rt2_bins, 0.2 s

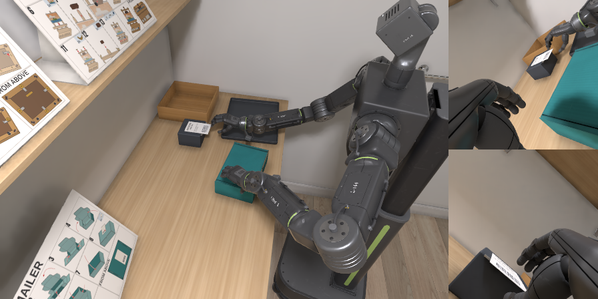R 668 -76 888, 74 20 -64, 62 16 77, 36, tips 12 15 105, 18 64 105, 3 64 105, -10 64 102, -23 66 92. L 440 255 963, 26 -16 -95, -82 49 -31, 68, tips 12 1 105, 18 -79 105, 3 -79 105, -11 -80 102, -23 -81 89. Base. Camera 212 898 1763, 28 -67 -69, -92 -40 1

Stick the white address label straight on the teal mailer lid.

0 128 128 128 128 128 128 141 128 128 128 128 128 128 128 128 128 128 128 128 128 128 128 128 128 128 128 128 128 42 128 128 128 128 128 128 128 128 128 128 128 128 128 128 128 128 128 128
